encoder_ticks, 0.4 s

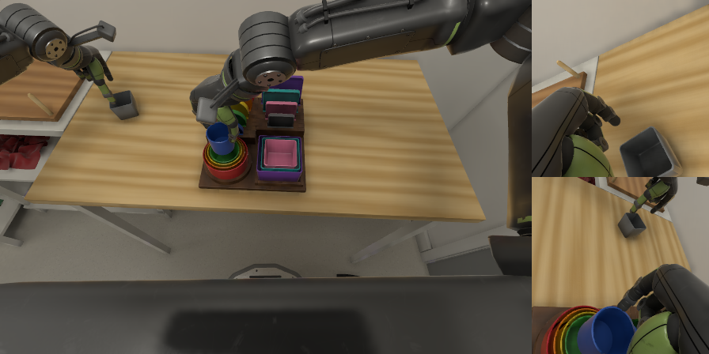R joints 106 17 -103 110 75 -47 47, 404 94 143, 0 1 -100, 55 84 1, 34, tips 15 12 124, 15 78 125, 6 45 62, -10 42 56, -22 41 51. L joints 87 60 -90 86 59 -62 54, 595 403 94, 1 0 -100, -94 -35 -1, 50, tips 15 -2 125, 15 -91 126, 6 -44 75, -10 -41 66, -21 -39 59. Torso joints 407. Base. Head -1 61. Camera 89 2 508, 49 -1 -87, -1 -100 0
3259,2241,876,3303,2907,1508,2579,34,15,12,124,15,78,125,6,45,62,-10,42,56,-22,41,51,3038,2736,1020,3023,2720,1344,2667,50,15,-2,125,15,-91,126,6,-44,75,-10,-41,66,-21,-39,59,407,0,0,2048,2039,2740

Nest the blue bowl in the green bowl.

3251,2240,871,3304,2893,1511,2584,19,16,31,122,17,59,122,6,45,62,-10,42,56,-21,41,51,3038,2735,1020,3024,2719,1343,2668,51,15,-2,125,15,-91,125,6,-44,75,-10,-41,66,-21,-39,59,407,0,0,2048,2041,2739
